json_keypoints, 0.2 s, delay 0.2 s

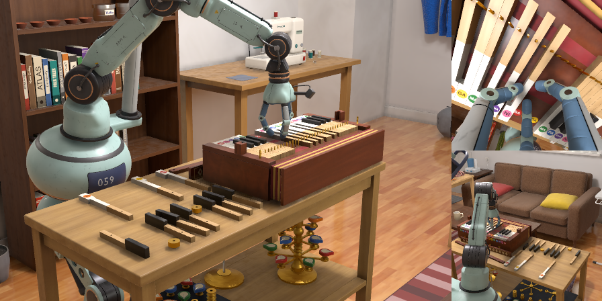R 481 301 122, 2 3 -100, 0 -100 -3, 27, tips 0 -15 147, 21 13 147, -21 13 146. Base. Camera 1543 -1056 602, -66 69 -30, 73 69 -1
{"arm": {"points": [478.2, 296.8, 241.9, 480.6, 324.3, 122.8, 480.7, 277.4, 121.2], "thumb": [0.0, -15.0, 146.6], "index": [20.9, 12.7, 147.0], "middle": [-21.3, 12.8, 146.5]}, "base": [0.0, 0.0, 0.000]}

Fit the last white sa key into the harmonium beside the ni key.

{"arm": {"points": [472.2, 263.9, 280.5, 464.8, 293.2, 161.6, 483.3, 246.4, 159.6], "thumb": [0.0, -23.0, 146.6], "index": [19.9, 11.7, 147.0], "middle": [-20.3, 11.9, 146.5]}, "base": [0.1, 0.0, 0.000]}
